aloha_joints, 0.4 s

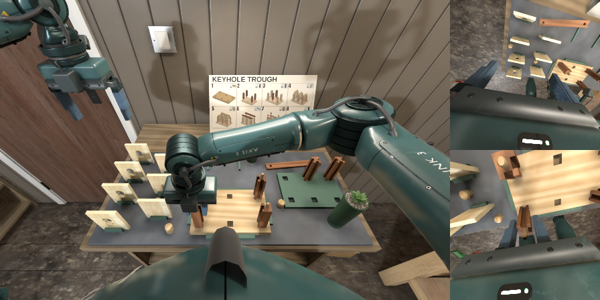R joints 84 2 -99 100 -97 81 -81, 332 75 112, 0 0 -100, 0 -100 0, 33. L joints 106 54 -90 93 -80 102 -140, 475 295 310, -1 0 -100, 0 -100 0, 110. Torso joints 444. Base. Head 0 45. Camera 111 0 555, 71 0 -71, 0 -100 0
[1.844, 0.945, -1.575, 1.627, -1.390, 1.784, -2.439, 1.00, 1.471, 0.041, -1.732, 1.750, -1.699, 1.422, -1.417, 0.30, 0.444, 0.000, 0.000, 0.000, 0.002, 0.785]

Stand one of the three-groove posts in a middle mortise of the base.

[1.844, 0.946, -1.575, 1.628, -1.390, 1.784, -2.439, 1.00, 1.484, 0.043, -1.717, 1.757, -1.683, 1.434, -1.407, 0.39, 0.445, 0.000, 0.000, 0.000, 0.002, 0.785]
